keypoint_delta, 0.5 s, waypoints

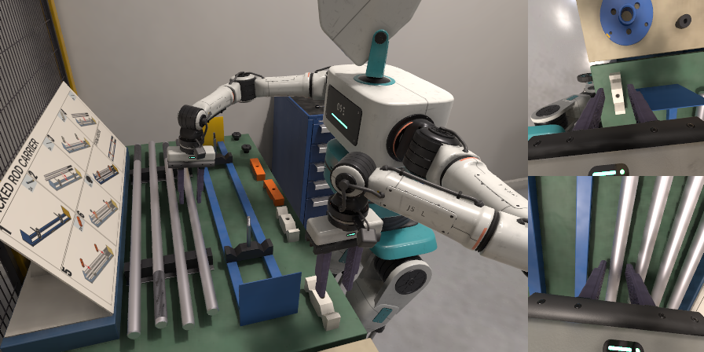R -212 629 910, -10 99 -3, -96 -10 -28, 40. L 151 559 512, 0 100 0, -95 0 -30, 48. Base. Camera 670, 1 51 86, 100 -2 0

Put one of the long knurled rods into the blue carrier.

R501510499459495490536503512 L500500500504500501496500499
